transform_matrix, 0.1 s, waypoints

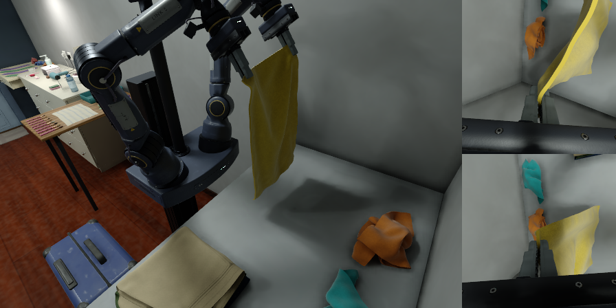R 408 -43 1394, 58 0 -82, -82 0 -58, 3. L 409 191 1394, 57 0 -82, -82 0 -57, 3. Base. Camera 798 -542 1600, -56 59 -58, 76 64 -8
right matrix: -0.005 -0.818 0.575 0.408 -1.000 0.004 -0.004 -0.043 0.001 -0.575 -0.818 1.394; gripper: 0.003
left matrix: -0.002 -0.822 0.570 0.409 -1.000 0.002 0.000 0.191 -0.001 -0.570 -0.822 1.394; gripper: 0.003
base: 0.000 0.000 0.000

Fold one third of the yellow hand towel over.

right matrix: -0.006 -0.818 0.575 0.396 -1.000 0.005 -0.004 -0.052 0.001 -0.575 -0.818 1.394; gripper: 0.005
left matrix: -0.003 -0.821 0.572 0.397 -1.000 0.003 -0.001 0.183 -0.002 -0.572 -0.821 1.394; gripper: 0.000
